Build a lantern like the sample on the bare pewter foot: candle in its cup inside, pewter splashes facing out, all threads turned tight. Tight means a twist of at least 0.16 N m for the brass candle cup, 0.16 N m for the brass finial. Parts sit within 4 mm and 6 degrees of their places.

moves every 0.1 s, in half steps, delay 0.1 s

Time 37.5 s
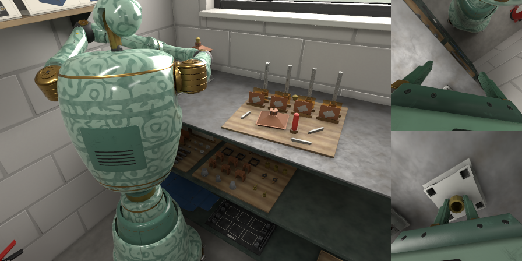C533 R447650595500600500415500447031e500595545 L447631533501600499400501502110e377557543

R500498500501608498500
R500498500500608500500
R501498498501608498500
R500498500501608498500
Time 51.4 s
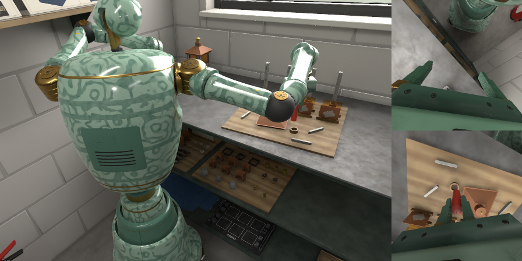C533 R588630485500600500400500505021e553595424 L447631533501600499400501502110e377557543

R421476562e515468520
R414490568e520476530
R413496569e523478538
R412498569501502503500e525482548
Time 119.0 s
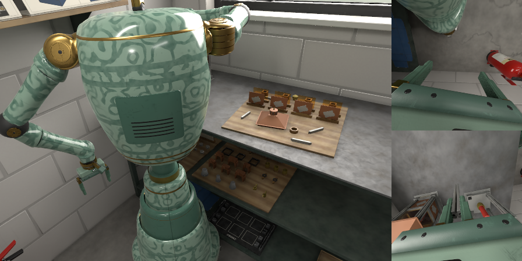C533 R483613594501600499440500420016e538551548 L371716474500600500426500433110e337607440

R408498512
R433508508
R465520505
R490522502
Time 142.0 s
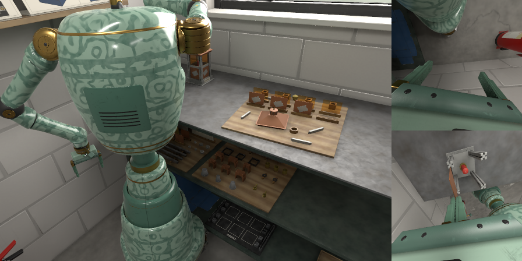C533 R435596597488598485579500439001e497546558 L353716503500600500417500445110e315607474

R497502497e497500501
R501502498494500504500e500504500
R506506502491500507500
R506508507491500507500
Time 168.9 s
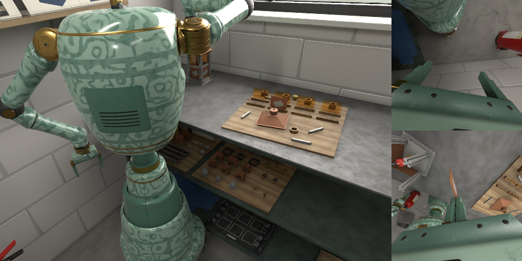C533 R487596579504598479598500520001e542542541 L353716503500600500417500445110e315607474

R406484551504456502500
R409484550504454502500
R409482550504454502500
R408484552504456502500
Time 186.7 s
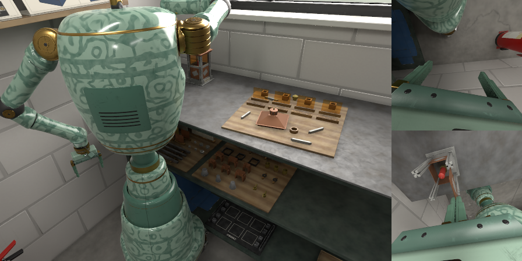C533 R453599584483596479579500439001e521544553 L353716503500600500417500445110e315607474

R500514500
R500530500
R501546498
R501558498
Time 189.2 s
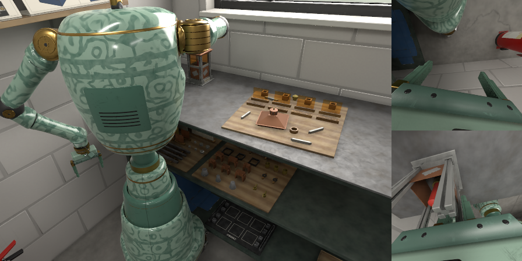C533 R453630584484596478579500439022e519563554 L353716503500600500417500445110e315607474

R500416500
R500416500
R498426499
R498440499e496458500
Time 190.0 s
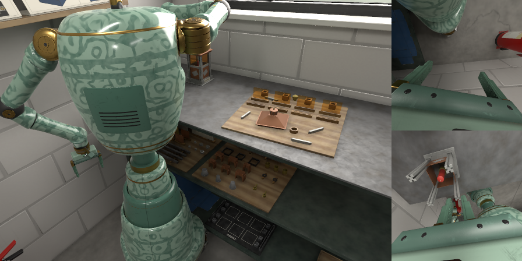C533 R453604584484596478579500439022e520547554 L353716503500600500417500445110e315607474

hold
hold
B500500495
B499500481
B498501464
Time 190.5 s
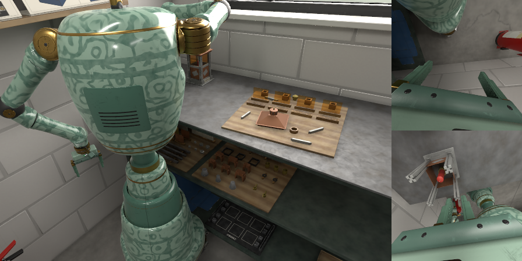C533 R454604584484596478578499438022e520547553 L353716504500600500416500446110e315607474

B498501454
B498501455
B498501467
B499501485
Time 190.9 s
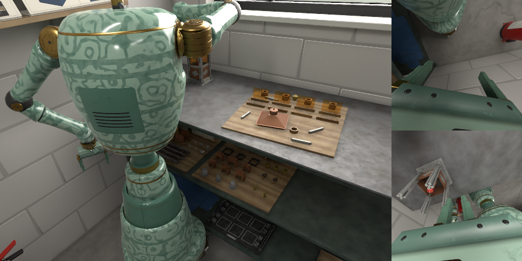C533 R468604580481596481570499428022e529547541 L358716513500600500410500457110e316607488

hold
hold
hold
hold
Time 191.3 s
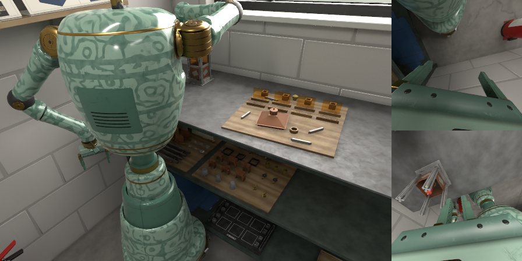C533 R469604579481596481569499428022e531547539 L358716514500600500409500458110e316607491

hold
hold
R510492491502502501504
R525486482503504499500
R548494469503504499500
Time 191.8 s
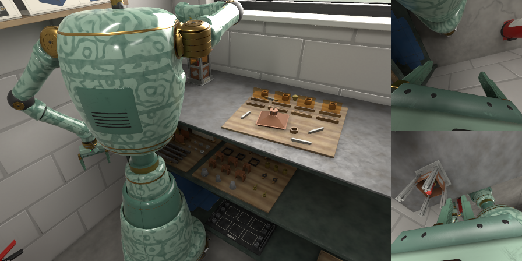C533 R470604578481596481569500427026e532546538 L358716513500600500409500458110e316607490

R565512456502504496500
R578522446502506496500
R586524441502506496500
R590524438502506496500
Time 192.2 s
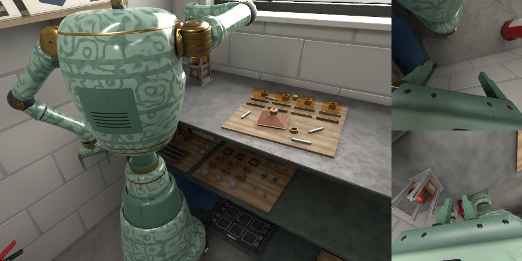C533 R483605570482597484566500425026e545547529 L358716513500600500409500458110e316607490

R590524438502506496500
R590526438502506496500
R592526439502506496500
R592526437502506494500
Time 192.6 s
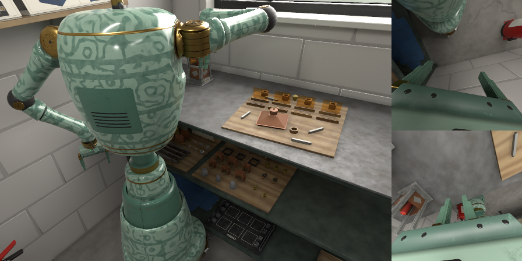C533 R502611557483598488562501421026e560550511 L358716513500600500409500458110e316607490

R592526437502508494500
R590524438502508494500
R590524438500506496500
R590526437500506496500
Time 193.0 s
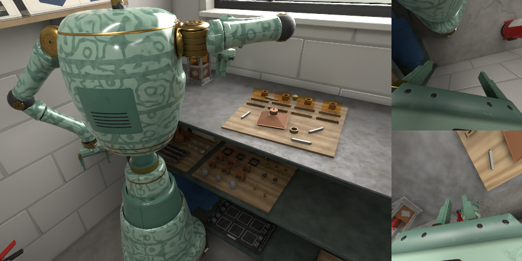C533 R521616544486599491557501418026e570554489 L358716513500600500409500458110e316607490

R590526438502506494500
R592526439502506494500
R590524438502506496500
R590524438502506494500
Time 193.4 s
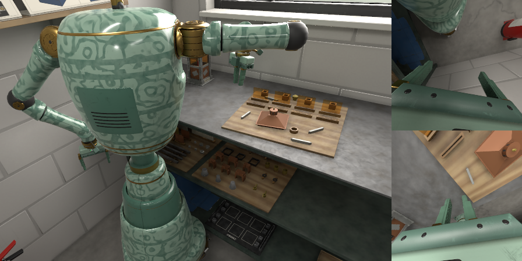C533 R541622530488599493553501415026e572555467 L358716513500600500409500458110e316607490

R590524438501508494500e487506420 Le500500500
R589524440501508494500
R589524440502506496500
R590524438502506496500
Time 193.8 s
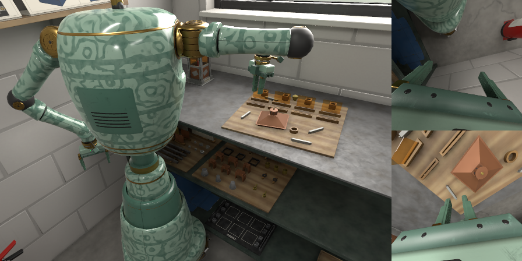C533 R560627517491599495549500413026e569556449 L358716513500600500409500458110e316607490

R590524438502506494500
R589524440502508494500e484510456
R590524438502508494500
R590526438501506494500
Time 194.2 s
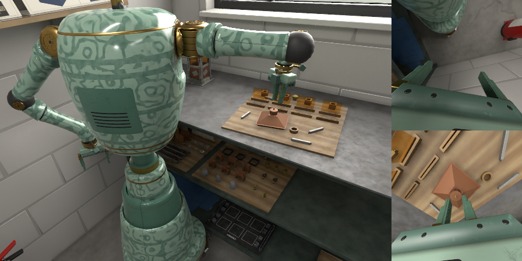C533 R579633504493600497544501410026e565557438 L358716513500600500409500458110e316606490

R590526438501506494500
R589524440502508494500e497512488
R589522440502508494500e498514495
R579522447502506494500e499514502 Le499502502
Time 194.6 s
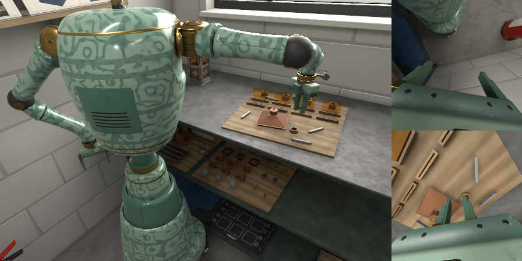C533 R599638490496600499540500408026e563559434 L358716513500600500409500458110e316606490

R567524457501504494500e502512510
R541530476500504496500
R516532494
R504520502
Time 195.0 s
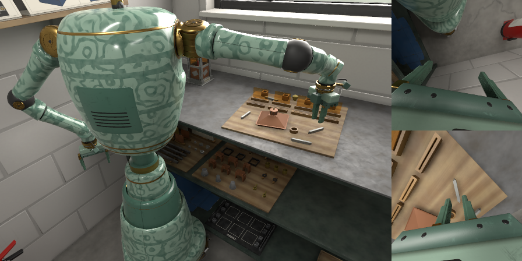C533 R613644481499600500536500407026e564561436 L358716513500600500409500458110e316606491

R499506502501500498500
hold
R500498500501500498500
hold
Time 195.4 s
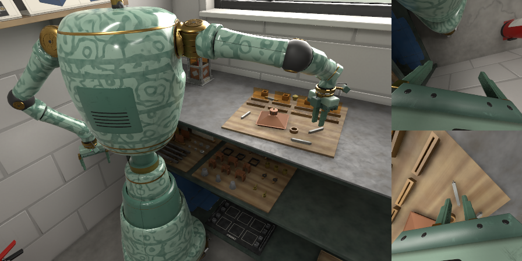C533 R613647481500600500536500407026e564562437 L358716513500600500409500458110e316606491

R499500502
hold
hold
hold
R500518500500502500500
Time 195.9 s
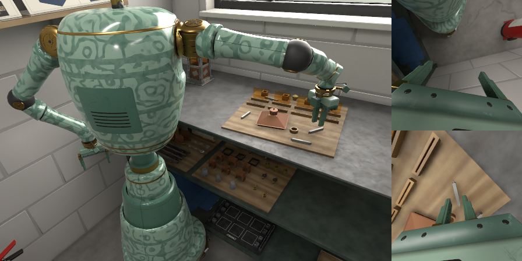C533 R613647481500600500536500407026e564562437 L358716513500600500409500458110e316606491

R502536501
R502540501
R500534500
R500520500
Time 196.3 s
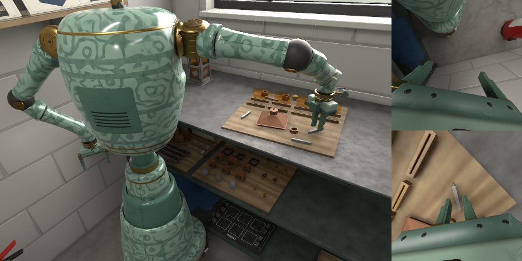C533 R613653481500600500535500406026e565562440 L358716513500600500409500458110e316606491

R500506500
hold
hold
R500500500500500500474
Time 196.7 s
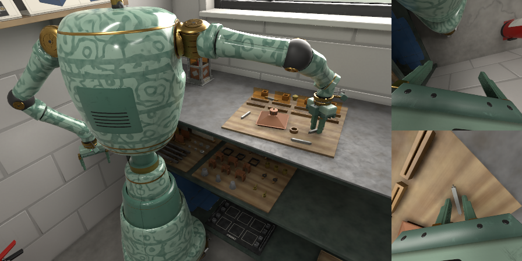C533 R613656481500600500535500406026e566563442 L358716513500600500409500458110e316606491

hold
hold
hold
R500488500500502500500
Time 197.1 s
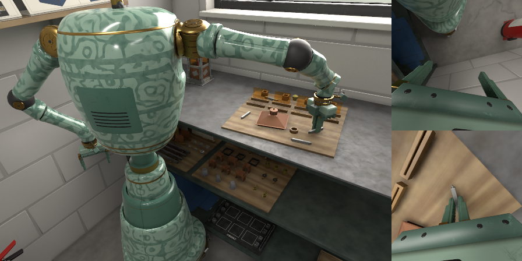C533 R613656481500600500535500406008e566563442 L358716513500600500409500458110e316606491

R500472500500506500500
R496452500500514500500
R494434504500522500500e485492465
R479430513500530500500
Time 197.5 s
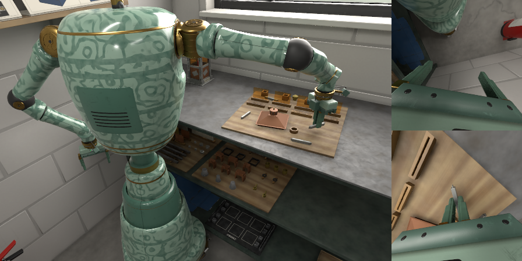C533 R613649482500600500528500404008e565561439 L358716513500600500409500458110e316606491

R457438529500534500500
R438452543500536500500
R423464552500538500500
R414472559500540500500e500486500
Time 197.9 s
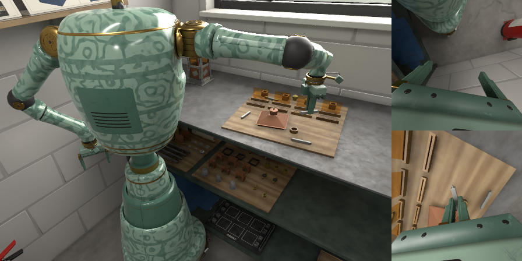C533 R603636488502600500503500400008e562558433 L358716513500600500409500458110e316606491

R410478562500538500500e506490511
R410482562500536500500e511488520
R410484562500536500500e514490528
R408484563500536500500e518496540
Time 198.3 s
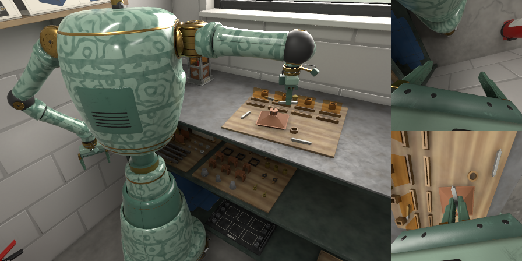C533 R584632501503600500475500403008e563555434 L358716513500600500409500458110e316606491

R408482563500536500500e519498543
R410482562500536500500
R410482562500536500500
R408482561499536502500
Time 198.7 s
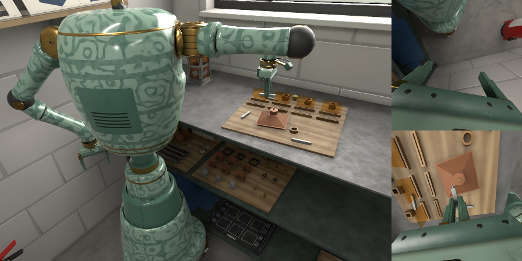C533 R568628513503600499453501412008e567554444 L358716513500600500409500458110e316607491

R409482559499536502500
R411482560500536500500
R411482560500536500500
R410482562500536500500
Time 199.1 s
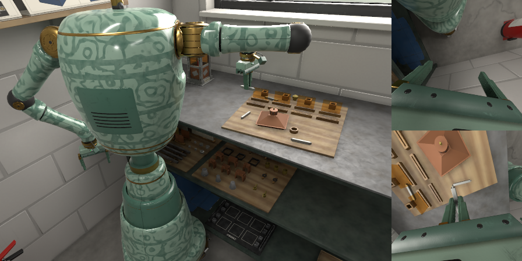C533 R546624528503600497429500430008e571555461 L358716513500600500409500458110e316607491

R410482562500536500500e495504609
R410482562500538500500e487496612
R411482560500538500500
R412482558500536500500
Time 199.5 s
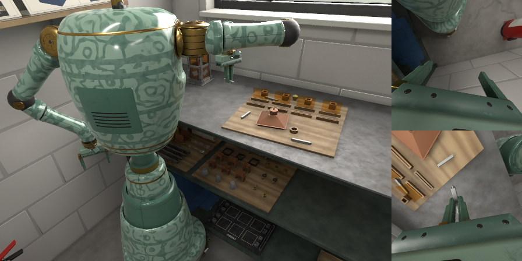C533 R527621541503600496412500452008e571556484 L358716513500600500409500458110e316606491

R411480560500536500500
R411482560499536502500
R409482559499536502500
R411482560500536500500
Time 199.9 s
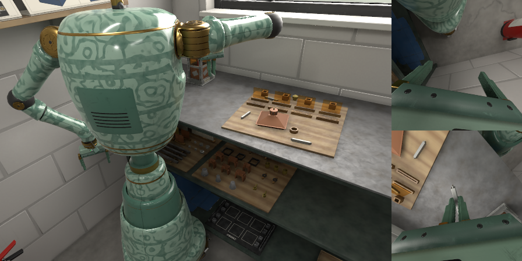C533 R507617554502600494403500477008e562554508 L358716513500600500409500458110e316607491

R411482560500536500500
R411482560501536503500
R411482560501536503500
R411482560500536500500
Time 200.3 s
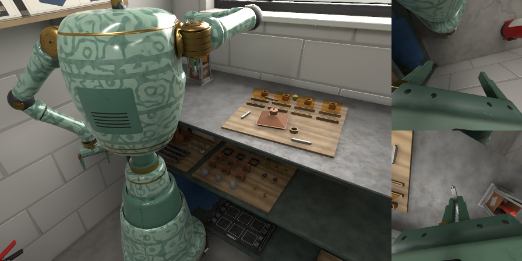C533 R488613567500600493400500504008e548550526 L358716513500600500409500458110e316607491

R411482560500536500500
R413480560502536501500
R413480560501536503500
R412482562501536503500
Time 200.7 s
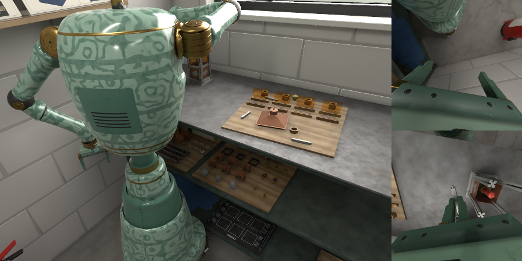C533 R469609580499600492405501530008e529546539 L358716513500600500409500458110e316607491

R410482562501536503500
R416484558502534501500
R426486551502532501500
R447496538502524501500
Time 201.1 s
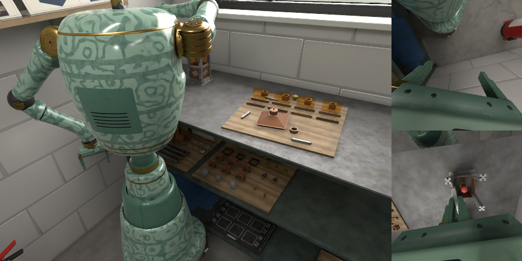C533 R450606593496600492416501554008e507544547 L358716513500600500409500458110e316607491

R473514521502514501500
R494520508501508503500
R503510503
hold
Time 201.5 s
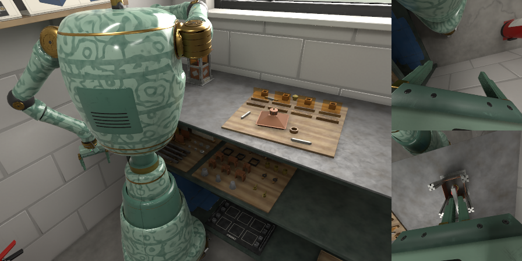C533 R444608597494600492422500562008e497546548 L358716513500600500409500458110e316607491

hold
hold
hold
hold
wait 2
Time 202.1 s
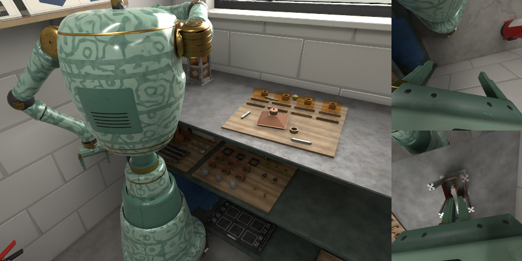C533 R445608597494600493422500562008e497546548 L358716513500600500409500458110e316607491

R485502509
R472504520
R469508521503498499500
R477512518503498499500
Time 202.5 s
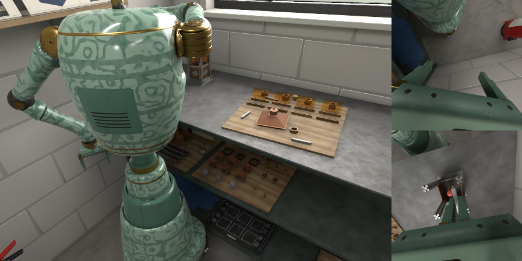C533 R441609599494600492421500562008e492548548 L358716513500600500409500458110e316607491

R489514510
R497514503
R501508503
R503504503
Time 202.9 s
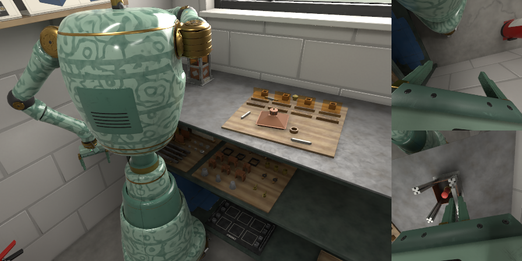C533 R439612601495600493421500561008e486551548 L358716513500600500409500458110e316607491

R502504501506500496500
R501506498509500493500
R501508498509500493500
R501508498507500494500
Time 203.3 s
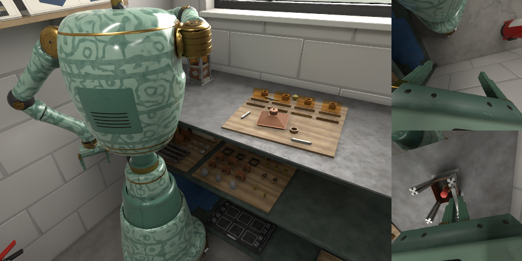C533 R439613602498600497421500561008e487551548 L358716513500600500409500458110e316607491

R499504497
R499500497503500499500
hold
R500498500
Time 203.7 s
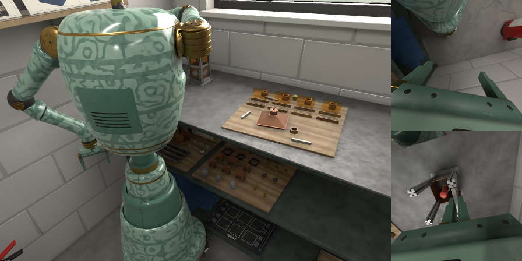C533 R439614601500600500421500561008e487550548 L358716513500600500409500458110e316607491

hold
R500502500
R501514498
R501530498
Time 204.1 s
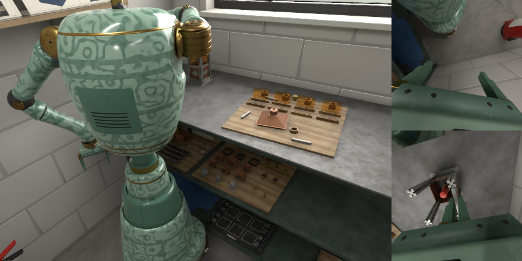C533 R439615602500600500421500561008e487550548 L358716513500600500409500458110e316607491

R500546500
R500558500
R500560500
R501554498
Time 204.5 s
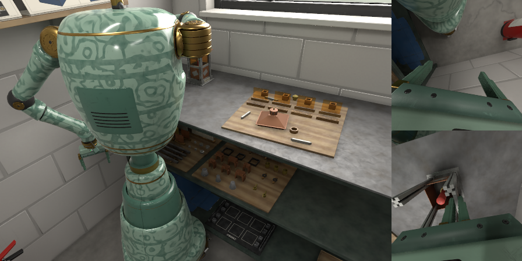C533 R439626602500600500421500561008e486556548 L358716513500600500409500458110e316607491

R501540498
R501528498500500500500
R500512500
hold
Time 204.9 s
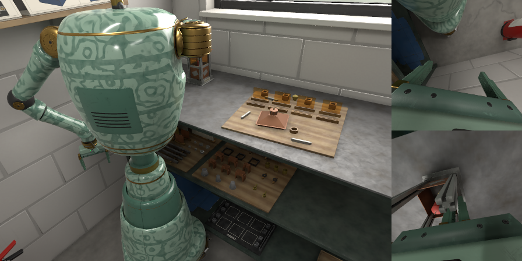C533 R439634602500600500421500561008e485562548 L358716513500600500409500458110e316607491

hold
R501502498500500500514
hold
hold
